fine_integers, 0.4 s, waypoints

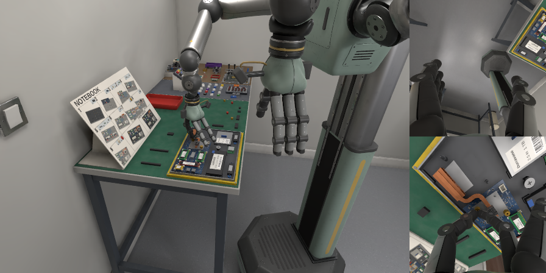R 507 -137 54, 0 0 -100, -59 81 0, 0, tips 0 -8 145, 23 101 131, 0 6 146, -23 100 132. L 397 362 359, 0 0 -100, 1 -100 0, 126, tips 0 76 145, 23 -74 147, 0 -74 147, -23 -74 147. Base. Camera 615 798 620, -14 -84 -52, -99 17 0
50682,-13667,5366,9729,-29860,-35,0,0,-824,14503,2303,10060,13107,0,605,14649,-2303,9986,13159,39660,36184,35921,-31378,-129,6,12610,0,7573,14487,2303,-7402,14656,0,-7402,14656,-2303,-7403,14656,0,0,0

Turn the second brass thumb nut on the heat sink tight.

50745,-13638,5412,21664,-22710,-29,0,0,-424,14403,2303,9645,13494,0,117,14463,-2303,9248,13757,39660,36194,35899,-31366,-127,6,12610,0,7573,14487,2303,-7402,14656,0,-7402,14656,-2303,-7403,14656,-3,-8,-4
